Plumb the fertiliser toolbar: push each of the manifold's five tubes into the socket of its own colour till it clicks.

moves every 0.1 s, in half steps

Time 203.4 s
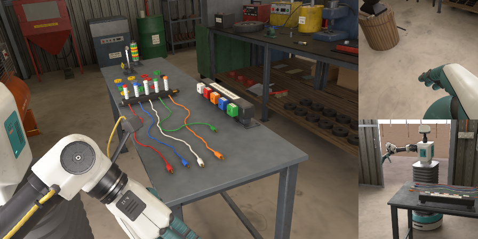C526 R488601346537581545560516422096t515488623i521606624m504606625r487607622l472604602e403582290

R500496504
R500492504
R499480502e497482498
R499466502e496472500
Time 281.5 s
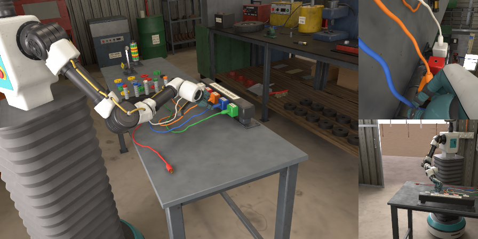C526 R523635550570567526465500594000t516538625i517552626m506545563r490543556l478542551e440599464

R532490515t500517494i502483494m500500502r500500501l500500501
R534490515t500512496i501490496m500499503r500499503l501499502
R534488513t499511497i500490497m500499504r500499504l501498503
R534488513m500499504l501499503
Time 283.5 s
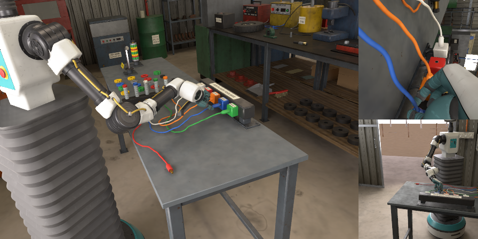C526 R523636551569567526465500594000t516536624i516557625m506544572r490540563l478540557e440600464

Rt498489500r500500502
Rt500496500i500504500r500500502
hold
R498496500t500501500i500499500r500501501l501499501
R504494501
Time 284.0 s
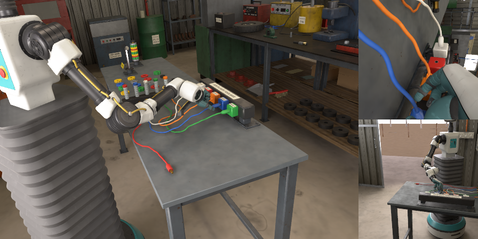C526 R523636551569567527465500594014t515526624i515567625m506544574r490540566l478540559e440600464

R510492504500500498500t500501500
R515492504
R515492504501500496500
R514492504
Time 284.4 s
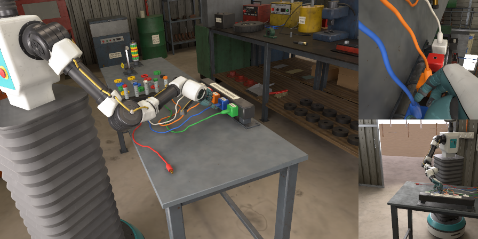C526 R527635551570566527465500594013t515527624i515566625m506544574r490540566l479539559e442599466

R508494503
hold
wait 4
R496496499
hold
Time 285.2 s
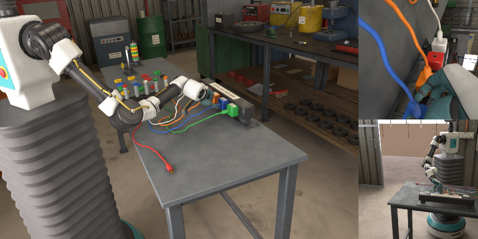C526 R528635552570566527465500594013t515527624i515566625m506544574r490540566l479539559e442598467

R496496499
hold
hold
R492496499
R486498498500500498500
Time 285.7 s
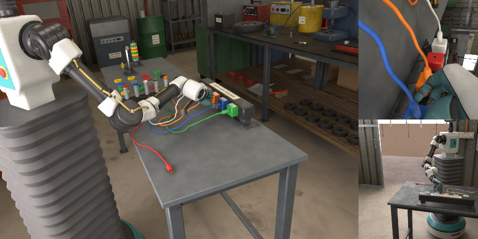C526 R527635551570566527465500594013t515527624i515566625m506544574r490540566l479539559e442599466

R485498496
R486498496
hold
hold
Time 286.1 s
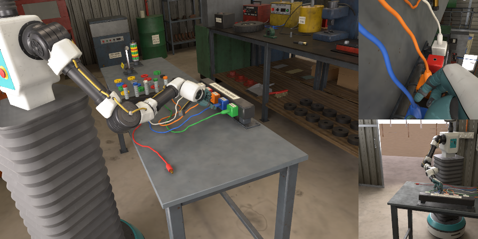C526 R525635551571565527465500594013t515527624i515566625m506544574r490540566l479539559e440599464

hold
Rt500504500i500495500
hold
Rt500504500i500495500
Rt500504500i501495500
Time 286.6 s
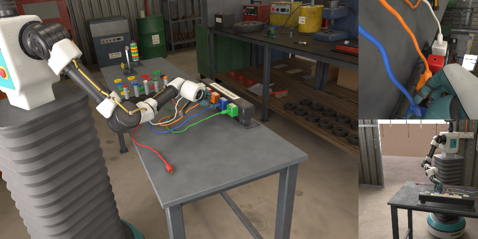C526 R525635551571565527465500594006t515531624i515562626m506544574r490540566l479539559e441599464

Ri500499500
Rt500504500
R496498499t500507498i501491497
Rt502520492i504476490m500500497r500500498l500500498
Rt504532484i507465481r500500497
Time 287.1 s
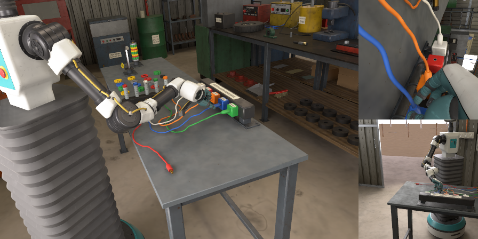C526 R525635551571565527465500594003t515534624i516560625m506544574r490540566l479539559e440599464

Rt505535482i508464480m500500497l501500497
Rm500500497r500500497
Rm500500497r499500497l501501497
Rm500500497
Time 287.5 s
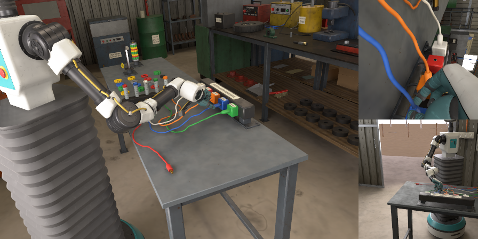C526 R525635551571565527465500593000t515535624i516557625m507544569r490540561l479540555e440599464

Rm500500497r500500497l500500498
Rm500500497l500500498
R500496502m500500497r500501497l500500498
R504494503
R508494501500498500500m500500497l500501499
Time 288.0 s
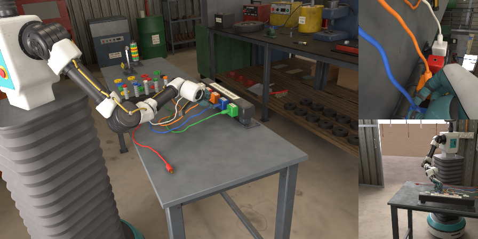C526 R525635551571565527465500593000t515535624i516557625m507544566r490541558l479540553e440599464

R512494502
R515494504500498498500m500501498r500501499l500501499
R519494505500498498500
R521494505500498498500
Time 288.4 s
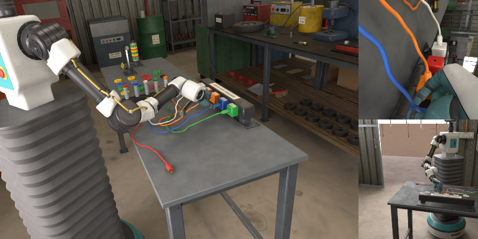C526 R525635551570566528463500593001t516535624i516558625m507545563r490542557l478541552e442598465

R523494506r499501499l500501499
R525494508
R523494508499500496500
hold
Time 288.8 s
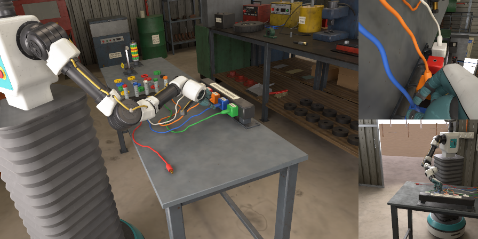C526 R525635551569566529461500592001t517535624i516558625m507545563r490543556l478542551e443598466

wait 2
R523492506
hold
R525490508
R525490508
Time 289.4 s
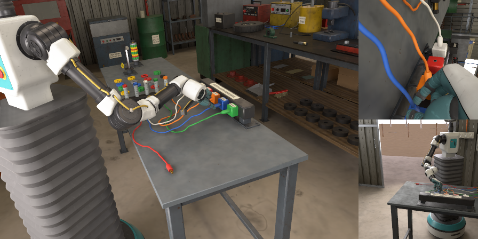C526 R526634551569567529461500592001t518535624i516558625m507545563r489543556l478542551e443598466

R525490508
R525490508
hold
hold
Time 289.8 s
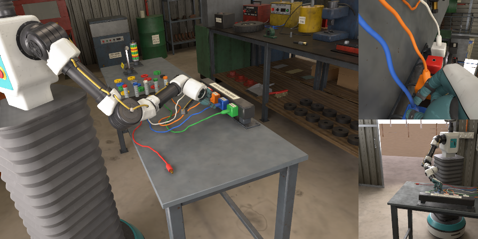C526 R526634551569566529461500592001t518535624i516558625m507545563r489543556l478542551e443597466

hold
hold
R510494504500500498500
R502496502
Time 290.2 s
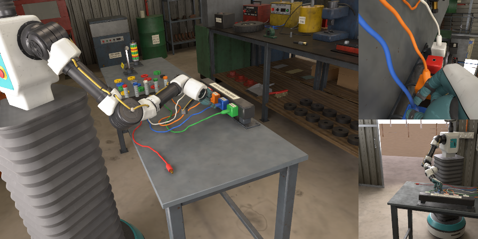C526 R526634552569567529461500592001t518535624i516558625m507545563r489543556l478542551e443597466

R496496501500500500500
R492496499
R492494499
hold
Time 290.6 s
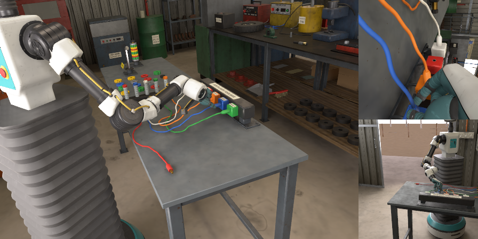C526 R526634551569567529461500592000t517536623i516557625m507545563r489543556l478542551e443598465

hold
R496496499t501518493i503481492
R498496500t501500500i500501500
R500496500t501498500i500503500
